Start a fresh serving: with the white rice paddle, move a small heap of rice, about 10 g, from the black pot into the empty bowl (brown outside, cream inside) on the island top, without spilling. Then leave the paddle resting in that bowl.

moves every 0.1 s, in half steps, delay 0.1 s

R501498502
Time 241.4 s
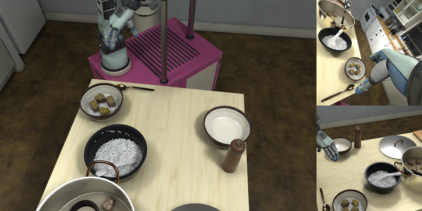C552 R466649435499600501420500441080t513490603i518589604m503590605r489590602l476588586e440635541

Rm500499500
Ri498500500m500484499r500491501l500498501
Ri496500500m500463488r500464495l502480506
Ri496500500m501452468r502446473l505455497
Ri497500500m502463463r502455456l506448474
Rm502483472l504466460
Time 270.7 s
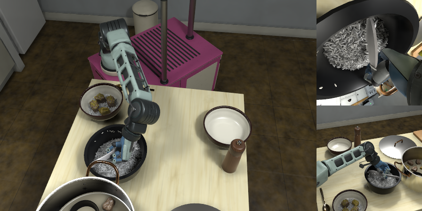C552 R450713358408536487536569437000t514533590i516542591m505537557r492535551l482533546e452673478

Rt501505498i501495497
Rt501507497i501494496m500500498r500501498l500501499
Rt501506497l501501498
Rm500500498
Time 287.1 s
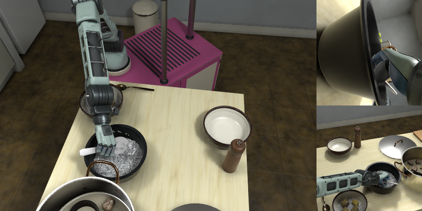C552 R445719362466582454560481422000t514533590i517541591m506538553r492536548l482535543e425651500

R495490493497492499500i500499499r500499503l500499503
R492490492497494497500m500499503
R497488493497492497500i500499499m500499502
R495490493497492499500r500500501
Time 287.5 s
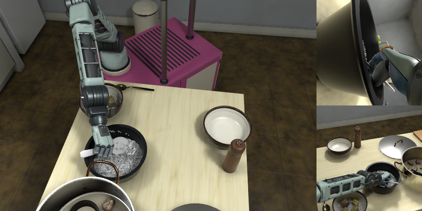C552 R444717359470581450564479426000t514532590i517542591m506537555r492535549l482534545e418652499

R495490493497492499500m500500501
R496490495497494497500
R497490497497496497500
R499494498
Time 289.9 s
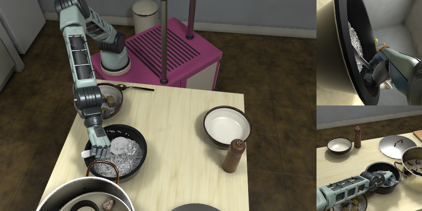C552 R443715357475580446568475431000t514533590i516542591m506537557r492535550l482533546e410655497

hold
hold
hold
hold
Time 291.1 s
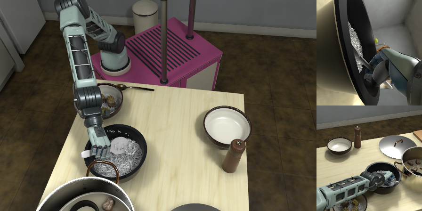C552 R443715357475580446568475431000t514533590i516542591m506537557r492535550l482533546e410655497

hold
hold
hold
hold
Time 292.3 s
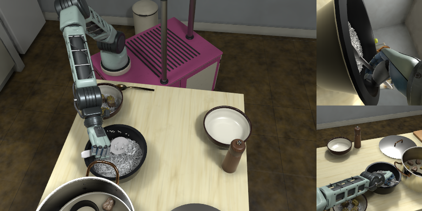C552 R443715357475580446568475431000t514533590i516542591m506537557r492535550l482533546e410655497

R501498502509508516500
R502498504513512520500
R500498504517512523500
R500498504517512523500
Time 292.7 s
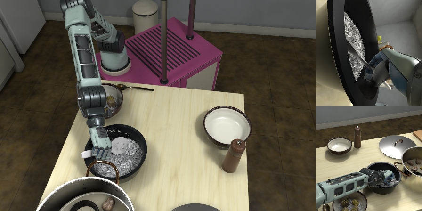C552 R442716357464581453566487426000t514533590i516542591m506537557r492535550l482533546e417654496

R501498502518514525500
R501498502516514526500
R499500503516514526500
R499500503517514523500
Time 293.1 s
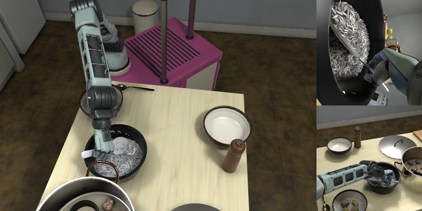C552 R441716358445577468559509420000t514533590i516542591m506537557r492535550l482533546e426656493

R500500504517514523500
R501498506517512523500
R501494506517510523500
R501496506517508523500
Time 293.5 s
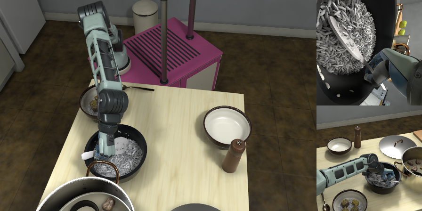C552 R440716359430570484548529417000t514533590i516542591m506537557r492535550l482533546e433661487

R501496506514508522500
R501494506514508522500
R499494507516508521500i501499499
R499496507516508521500t501505497i501496497m500500501r500499501
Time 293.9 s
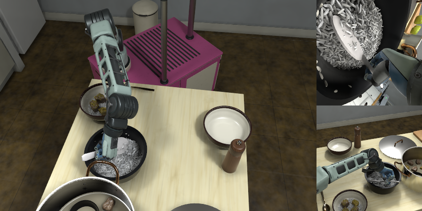C552 R440715360418558496536546419000t514533590i516542591m506537557r492535550l482533546e439666482

R499496507515506520500t502513493i502489492
R499494507512506519500t504519487i504483486m500500499r500500499l500501499
R498496505511506515500t504519487m500500497r500500498l500500498
R502496504506504508500i504483486l500500498
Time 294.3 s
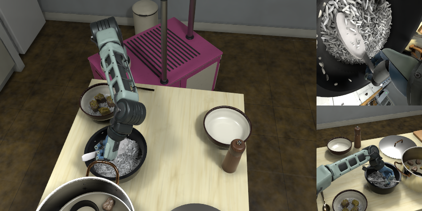C552 R439714361411545506524560423000t514534589i517541590m506537557r492534551l482533546e444672477

Rm500500498r500500498l500500498
R500496504m500501498
Ri504484486r499501498l500501499
Rt503514490i503488489m500500498r500501498l500501498
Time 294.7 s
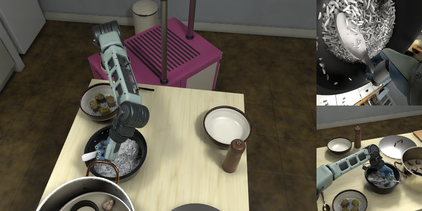C552 R439714362409541509521563425000t514534590i516541591m506537554r492535549l482534544e446674476

Rt502509494i502492494m500500498
R501496502t501504497i501497497m500500498r500501498
Rt501499499i501501499m500501498l500501499
Rm500500501r499500501l500500501
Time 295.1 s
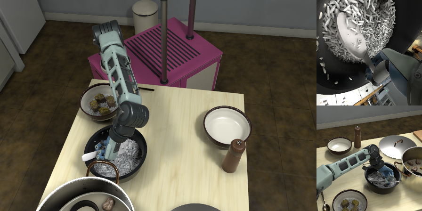C552 R439714362409541509521562425000t514534590i516541591m506538552r492536546l482535542e446674476

Rm500500503r500499503l500500502
Rm500499505l501499503
Rt501506497i500494497r500499503l501499503
Rt502513492i502488492
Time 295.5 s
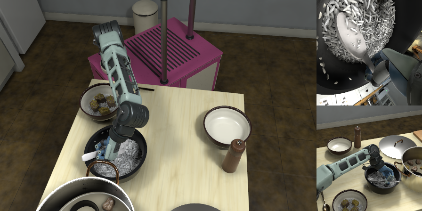C552 R439714362409541509521562425000t514532589i517543590m506537554r492535548l482535544e446674476

Rt503517489i503485488m500500499r500501499l500500499
Rt502513492i502489491m500500498r500501498
Rt502507496i502494496
Rt501502499i501498499m500500498r500501498l500501498
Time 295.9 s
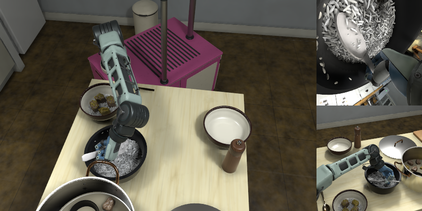C552 R439714362409541509521562425000t514534589i516541590m506537555r492536549l482534544e446674476

Rt501499500i501501500m500500498r500501498
Rt501499500i501502501m500501500r499500500l500501500
Rm500500502r500499502l501499502
Rt501501499i500499499m500500503r500499503l501499503
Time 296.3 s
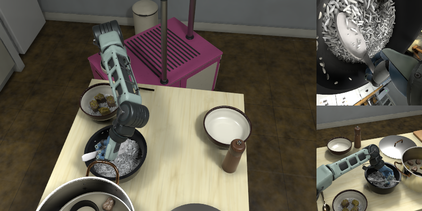C552 R439714362409541509521562425000t514532589i517543590m506537553r492536547l482535542e446674476

Rt502509495i502491494m500499503
Rt503516489i503485488m500500501l500500501
Rt503516489m500501498r500501498l500501499
Rt502511493i503490493m500500498l500500498
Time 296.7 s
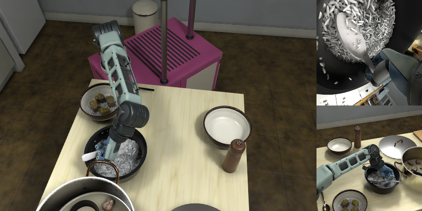C552 R439714362409541509521562425000t515533588i516541589m506537556r492535550l482534545e446674476

Rt501506496i502495496m500500498l500500498
Rt500501499i501499500m500500498r500501498l500500498
Rt500498500i501502501
Rm499500500r500499500l500500501
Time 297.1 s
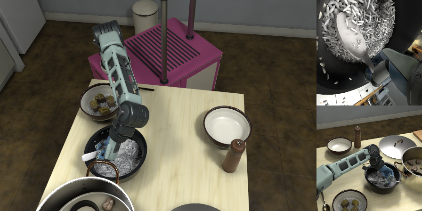C552 R439714362409541509521562425000t514533588i516542589m506537553r492536547l482534543e446674476

Rm500500502r500499502
Rt501506498i501495497m500499504r500498503l501499503
Rt502514493i502487491m500500503r500499502
Rt500498502i498503502m500499506r500499505l501499504
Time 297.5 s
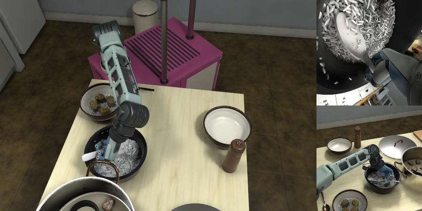C552 R439714362409541509521562425000t515532588i518543590m506537554r492535549l482534544e446674476

Rt500500502i498503502m500500507r500499506l500499505
Ri499503502
hold
Rt500499500
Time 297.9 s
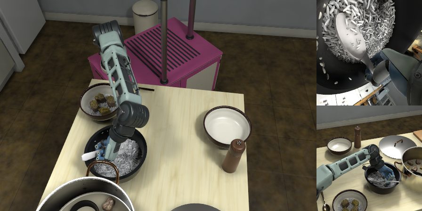C552 R439714362409541509521562425000t514533590i517544591m506536561r492534555l482533549e446674476

Rt501508495i501492495m500500499r500500499l500500499
Rt503515490i503486489m500500497r500500497l501500498
Rt503518487i503484487
Rt502512492i502490492m500500497l501501498
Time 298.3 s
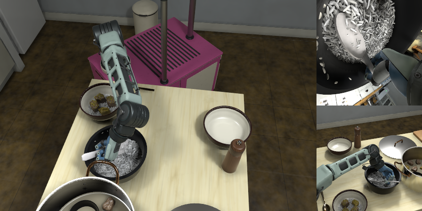C552 R439714362409541509521562425000t514534589i517542590m506537561r492534554l482533549e446674476

Rt502507495i502494496m500500497r500500498l501500498
Rt501502498i501499499r500500498l500500498
Rt500499500i500501501m500500497r500500498l500500498
Rr500500498l500500498
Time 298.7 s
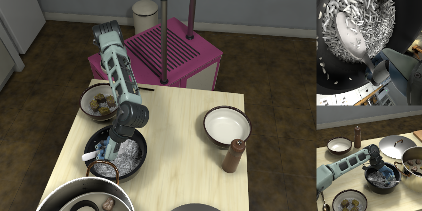C552 R439714362409541509521562425000t514534589i516542590m506537557r492534552l483533547e446674476

Rr500501499l500501499
Rt501504498i501497498m500500501l500501500
Rt502512493i502490492
Rt504518488i504485487m499500500r499501499l500501500
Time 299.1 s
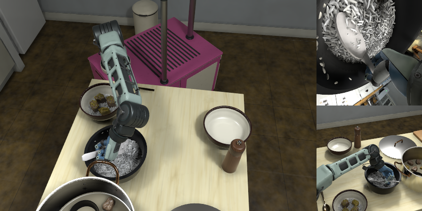C552 R439714362409541509521562425000t514533589i516543591m506537555r492534550l482534545e446674476

Rt503514491i503488490m500500498r499500498l500500498
Rt502508495i502493495r500500498l500500498
Rt501503498i501497498m500500498r500501498l500500498
Rt500498501i500502501m500500498r500501498l500501498
